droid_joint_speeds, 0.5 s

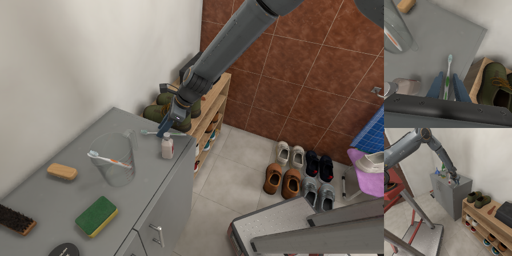R joints -46 57 92 68 11 94, 505 578 822, 18 45 -87, 92 -38 0, 32. Torso joints 718. Camera -87 681 1427, 66 -26 -70, -33 -94 4

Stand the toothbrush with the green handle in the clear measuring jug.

[-0.07, 0.13, -0.46, -1.72, 0.52, 1.75, 0.75, 0.000]
